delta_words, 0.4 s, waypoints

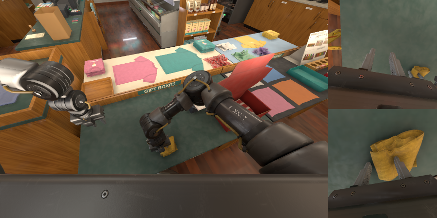R -13 676 195, 10 99 4, 94 -11 32, 57. L -318 478 257, -5 99 14, 94 0 34, 36. Base. Head 0 54. Camera 1499, 0 81 58, 100 0 0

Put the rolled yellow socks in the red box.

R right 5 down 3 away 1 tipnear 1 close 7 L away 1 E500500
